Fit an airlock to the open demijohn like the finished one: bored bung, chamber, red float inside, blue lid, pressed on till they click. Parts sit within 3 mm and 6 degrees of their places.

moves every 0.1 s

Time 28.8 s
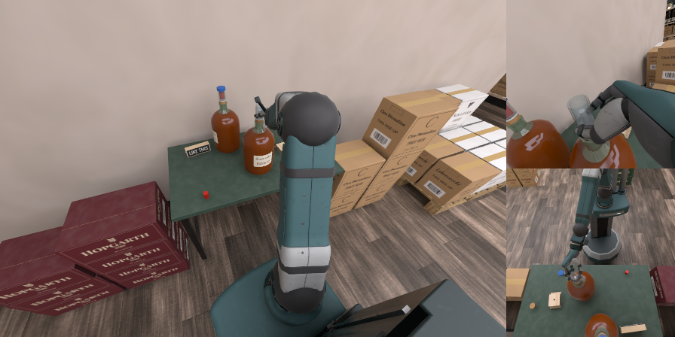C546 R507614446442555560571499570018t520524624i516568625m507545563e520544318

R500504501
R500501501
R500498501
R500498501
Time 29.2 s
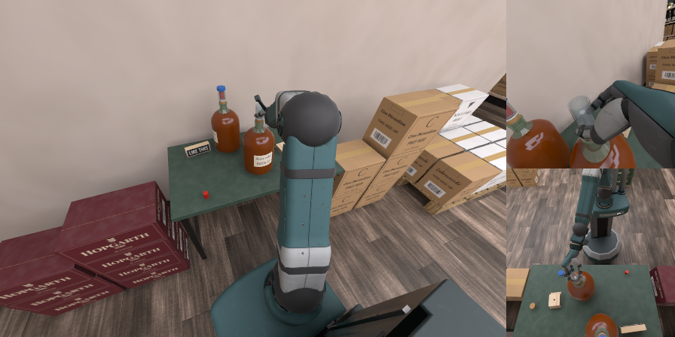C546 R507613446442556559571500570018t517523624i516568625m507545563e520544316

hold
hold
R500501500t502520495i503480494
Rt501500500i501500500
Rt500498500i500502500
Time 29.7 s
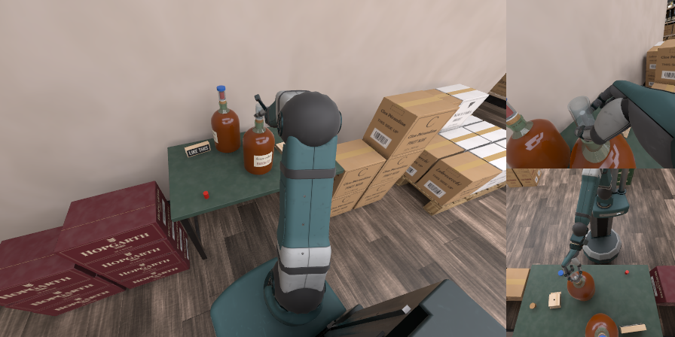C546 R507613446442556559571500570021t517521625i516569625m507545563e520544316

Rt500497500i500504500
R500501500t499491499i499510500m500499503
Rt499487499i500515500m500499507
Rt498491500i500509500m500498507
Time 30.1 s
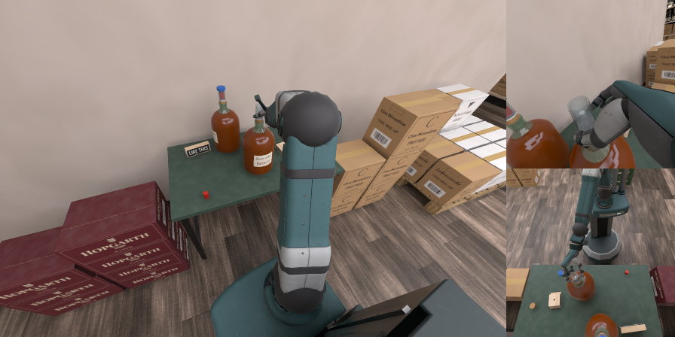C546 R507614446442557559572500570036t516511624i515581625m507544568e520544316

Rt499497500m500500506
R501498499t499502500i500498500m500500505
R506490493500501500500
R511482485500502500500t500502500
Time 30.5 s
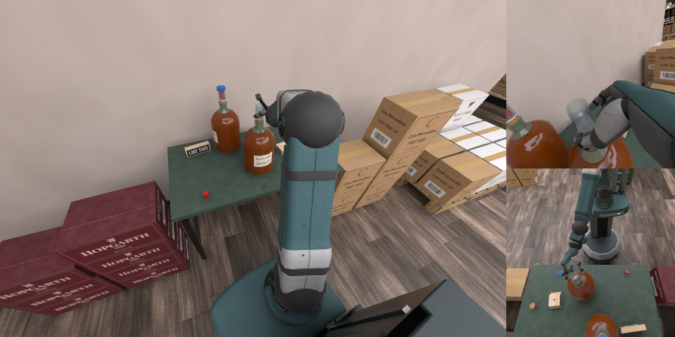C546 R508611444443556559572500569035t515512624i515581625m507543574e521543314

R509485472
R502495463499500500500
R489511463499498499500
R479525467499495499500
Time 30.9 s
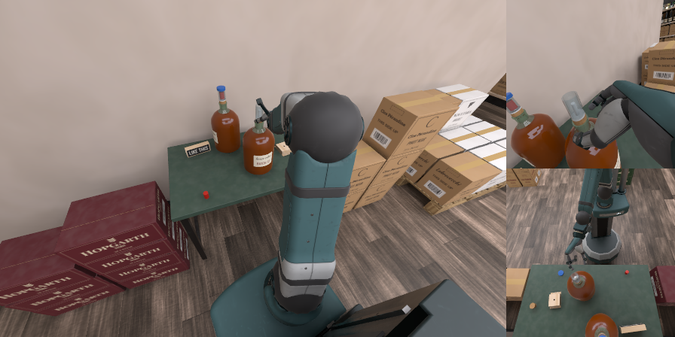C546 R507611430442557558571500570035t515512624i515581625m507544574e521538303

R473534471499494499500
R471535472499494499500
R471534472499493499500
R470534472499493499500
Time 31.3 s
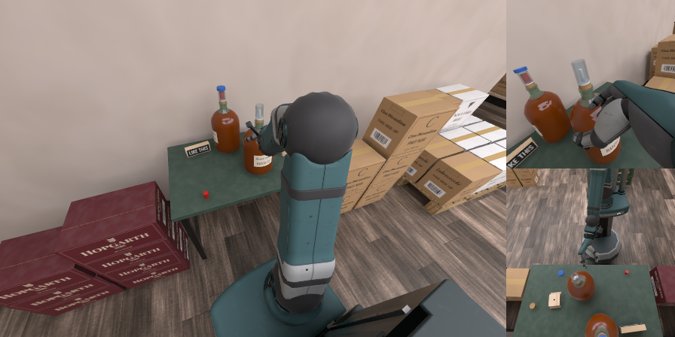C546 R496626417438559552565500576035t515512624i515581625m507544574e519538302

R469535473499493500500
R469535474499493500500
R470535475499492499500
R469535475500492499500
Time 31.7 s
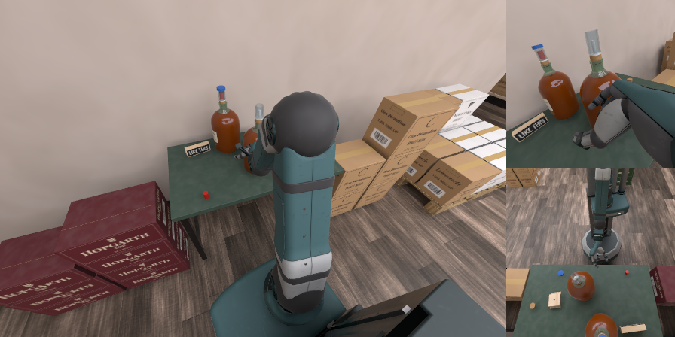C546 R483641406434560545556500583035t515512624i515581625m507544574e515540307

R469536476500492500500
R469536476499492500500
R469536476499492499500
R469536476500491499500
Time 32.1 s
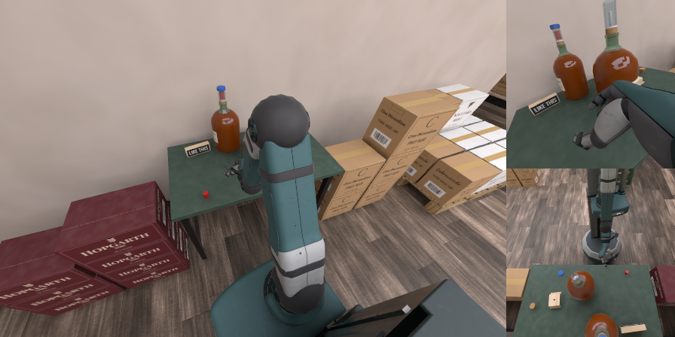C546 R471657396430561537546500589035t515512624i515581625m507544574e508545316

R469536477500491500500
R469537479499492500500
R469537483499492500500
R471537487500493499500
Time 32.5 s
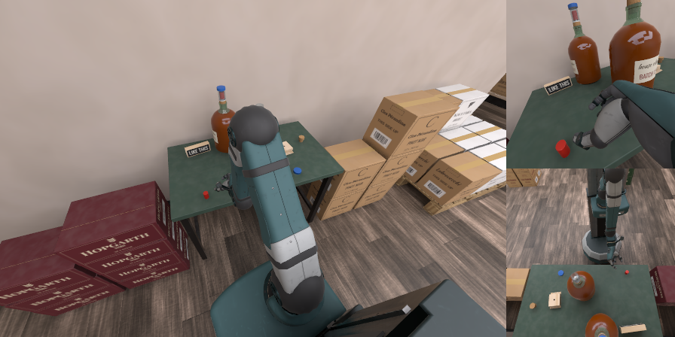C546 R458673387426561528535500594035t515512624i515581625m507544574e498555327

R476532493500494500500
R481525498500496500500
R489515499
hold
